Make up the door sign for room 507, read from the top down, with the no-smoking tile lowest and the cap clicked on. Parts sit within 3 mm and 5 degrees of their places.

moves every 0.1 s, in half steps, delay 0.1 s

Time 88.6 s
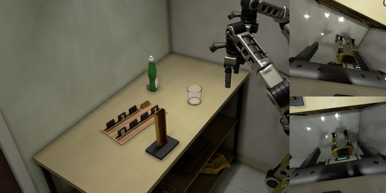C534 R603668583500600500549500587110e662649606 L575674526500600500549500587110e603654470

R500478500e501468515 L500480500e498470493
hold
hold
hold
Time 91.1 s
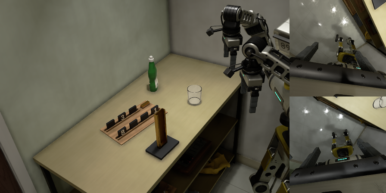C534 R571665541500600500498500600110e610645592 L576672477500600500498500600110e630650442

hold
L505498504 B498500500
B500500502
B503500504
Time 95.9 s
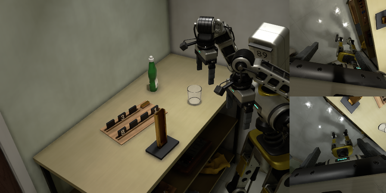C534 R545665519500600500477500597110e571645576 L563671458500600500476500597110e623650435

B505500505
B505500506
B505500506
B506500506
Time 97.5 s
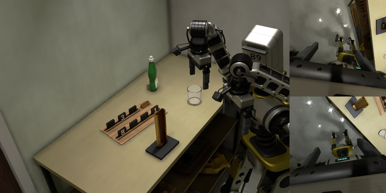C534 R538665511500600500470500595110e559645570 L560671451500600500470500595110e621650432

B504500505
B504500504
B504500504
B504500504
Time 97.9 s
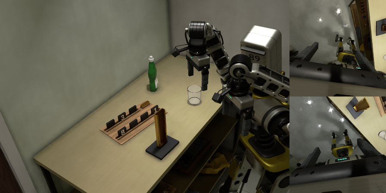C534 R536665509500600500469500595110e557645569 L559671450500600500469500595110e620650432

B503500504
B503500503
B503500503
B503500503
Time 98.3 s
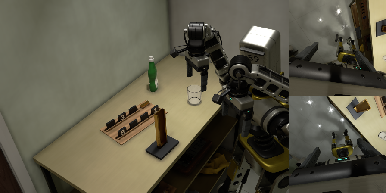C534 R535665508500600500468500595110e556645568 L559671449500600500468500595110e620650431

hold
B502500502
hold
hold
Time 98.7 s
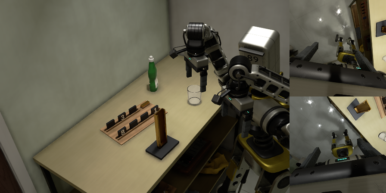C534 R535665507500600500467500594110e555645567 L559671448500600500467500594110e620650431

B500500501
hold
B501500501
B503500503
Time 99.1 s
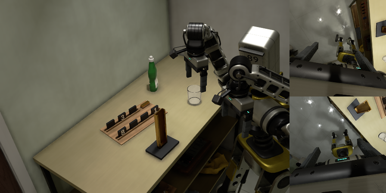C534 R535665507500600500467500594110e554645567 L559671448500600500467500594110e620650431

B506500505
B508500508
B509500509
B509500510
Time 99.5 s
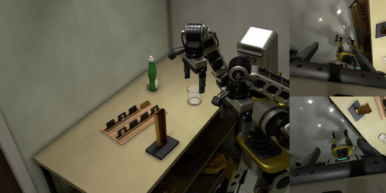C534 R532665504500600500465500594110e551645564 L557671446500600500465500594110e619650430

B509500510
B509500511
B509500510
B508500509
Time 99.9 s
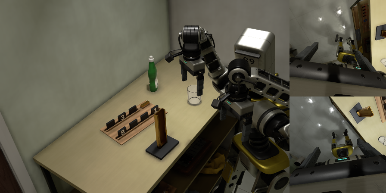C534 R529665500500600500462500593110e546645561 L556671443500600500462500592110e619650429

B507501507
B505501505
hold
hold
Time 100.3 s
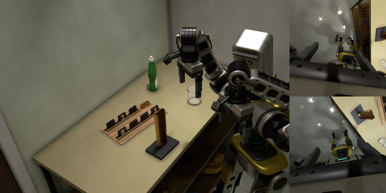C534 R528665498500600500461500592110e544645559 L556671441500600500461500592110e618650428

hold
hold
hold
R486510517498492499461
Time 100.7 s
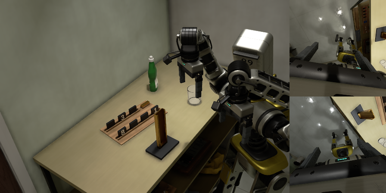C534 R528665498500600500461500592110e544645559 L556671441500600500461500592110e618650428

R472522535496482499500e459512550
R458532554494472498500
R448538563494466498500
R446540569496464499500
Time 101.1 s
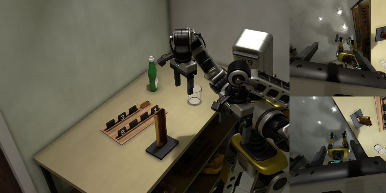C534 R520671508501600497445504583071e534648573 L556671441500600500461500592110e618650428

R448540569496462499500
R448540569494462498500e472530573
R448540569494464498500e479532571
R450540572494464498500e478538569
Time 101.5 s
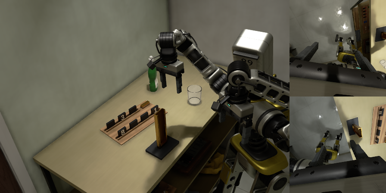C534 R509680523504600493424507565071e527655589 L556671441500600500461500592110e618650428

R450542572496464499500e475546564
R451544573496464499500e480548561
R453544573494462498500e484550558
R453544573494462500500e488550557
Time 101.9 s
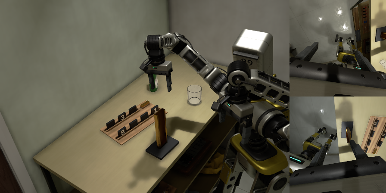C534 R498689538507599490410511541071e523666602 L556671441500600500461500592110e618650428

R453546573494464500500e492550552
R455546574496464501500e495548549
R457548576496462501500e498548546
R458548577494462500500e501546542
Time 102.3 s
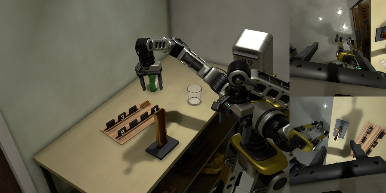C534 R488699554510599488402512515071e521676613 L556671441500600500461500592110e618650428

R458550577494464500500
R459550575494464500500
R461550576496462501500
R465550577496462501500
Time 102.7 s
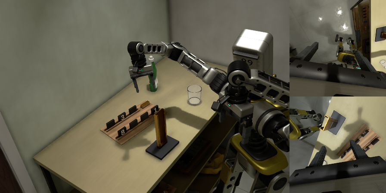C534 R480710571514598487402512487071e522686620 L556671441500600500461500592110e618650428

R465552577493462502500
R465552577493464502500e512526523
R467554578493464502500
R469554578493462502500
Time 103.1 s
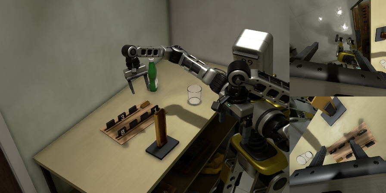C534 R472721587517598486408510461071e524692625 L556671441500600500461500592110e618650428

R470556581495462503500
R472554579495462503500
R474554580495462503500
R475554578495462503500
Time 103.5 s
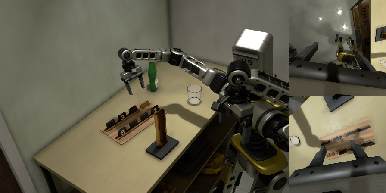C534 R466733605520597486423507437071e524697627 L556671441500600500461500592110e618650428

R477556579494464504500
R479556579494464504500
R482554576494464504500e490504491
R484544562496470505500e485504489
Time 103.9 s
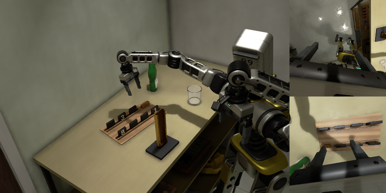C534 R462745621521597487442502419071e522700625 L556671441500600500461500592110e618650428

R488530544499478504500
R495516523499488502500
R498504508
hold
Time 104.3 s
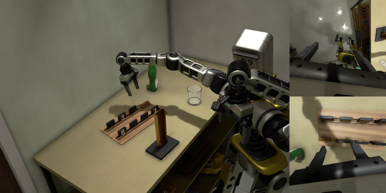C534 R461749628521597488450500413071e520701624 L556671441500600500461500592110e618650428

R500500500
R501502498
R506516483503506503500
R514532464506512508500
R525546449511520512500
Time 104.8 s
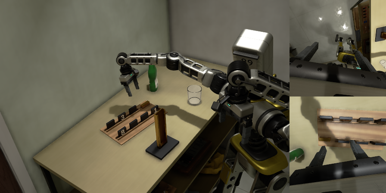C534 R461751625519598489448501415071e524703628 L556671441500600500461500592110e618650428

R535554438512524514500
R541556431512524516500
R541554431512524516500
R535544444508520513500
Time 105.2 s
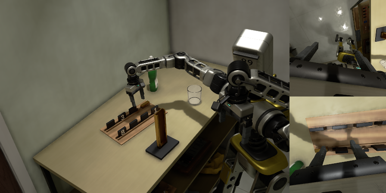C534 R469763612506600496434501425071e535708637 L556671441500600500461500592110e618650428

R527532460505514510500
R515516480
hold
R500500500500500500500
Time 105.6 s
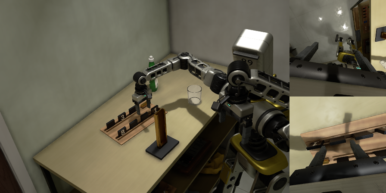C534 R473768605500600500428500431071e537710638 L556671441500600500461500592110e618650428

R500500500
hold
R500504500
R499522502
R499540502
